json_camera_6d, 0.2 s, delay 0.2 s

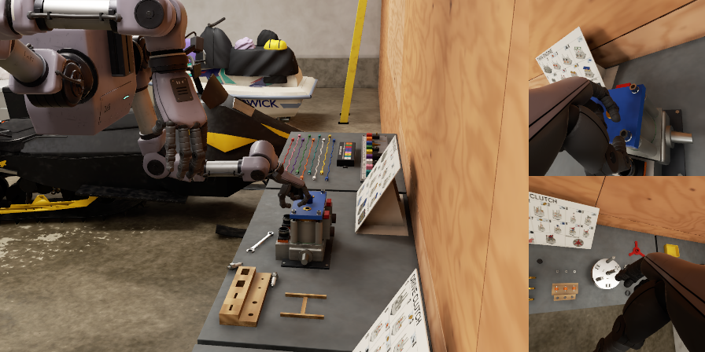R -154 -47 1047, -33 75 57, 63 63 -46, 96, tips 15 -12 123, 26 105 124, 5 106 125, -16 106 122, -40 102 103. L 97 103 1975, 3 94 34, -89 18 -42, 10, tips 16 -28 108, 22 -64 110, 5 -43 74, -11 -40 66, -27 -38 59. Base. Camera 1753, -2 -94 -33
{"right": {"position": [-0.154, -0.047, 1.047], "rotation": [0.704, -0.206, 0.680, 0.627, 0.631, -0.457], "gripper": 0.096, "thumb": [0.015, -0.012, 0.123], "index": [0.026, 0.105, 0.124], "middle": [0.005, 0.106, 0.125], "ring": [-0.016, 0.106, 0.122], "little": [-0.040, 0.102, 0.103]}, "left": {"position": [0.097, 0.103, 1.975], "rotation": [0.452, 0.289, -0.844, -0.892, 0.176, -0.417], "gripper": 0.010, "thumb": [0.016, -0.028, 0.108], "index": [0.022, -0.064, 0.110], "middle": [0.005, -0.043, 0.074], "ring": [-0.011, -0.040, 0.066], "little": [-0.027, -0.038, 0.059]}, "base": [0.000, 0.000, 0.000]}

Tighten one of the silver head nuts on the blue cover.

{"right": {"position": [-0.154, -0.047, 1.047], "rotation": [0.704, -0.206, 0.680, 0.627, 0.631, -0.457], "gripper": 0.096, "thumb": [0.015, -0.012, 0.123], "index": [0.026, 0.105, 0.124], "middle": [0.005, 0.106, 0.125], "ring": [-0.016, 0.106, 0.122], "little": [-0.040, 0.102, 0.103]}, "left": {"position": [0.096, 0.090, 1.971], "rotation": [0.514, 0.276, -0.812, -0.857, 0.196, -0.476], "gripper": 0.010, "thumb": [0.016, -0.028, 0.108], "index": [0.022, -0.064, 0.110], "middle": [0.005, -0.044, 0.074], "ring": [-0.011, -0.040, 0.066], "little": [-0.027, -0.038, 0.059]}, "base": [0.000, 0.000, 0.000]}
